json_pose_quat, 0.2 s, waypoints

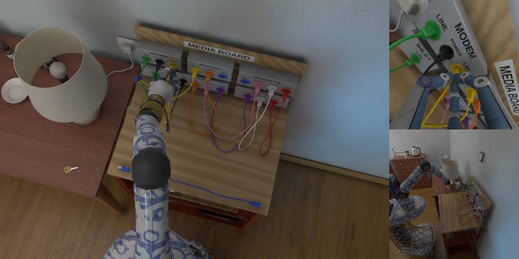R 741 65 953, 90 -12 -42, 9 -89 45, 3, tips 0 -10 146, 5 4 144, -11 7 147. Base. Camera 92 -105 2248, 33 4 -94, 12 -99 0
{"arm": {"position": [0.741, 0.065, 0.953], "rotation": [0.173, 0.825, 0.163, 0.512], "gripper": 0.003, "thumb": [0.000, -0.010, 0.146], "index": [0.005, 0.004, 0.144], "middle": [-0.011, 0.007, 0.147]}, "base": [0.000, 0.000, 0.000]}

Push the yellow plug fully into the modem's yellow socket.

{"arm": {"position": [0.760, 0.061, 0.953], "rotation": [0.174, 0.825, 0.162, 0.512], "gripper": 0.000, "thumb": [0.000, -0.005, 0.144], "index": [0.003, 0.002, 0.142], "middle": [-0.003, 0.002, 0.143]}, "base": [0.000, 0.000, -0.001]}
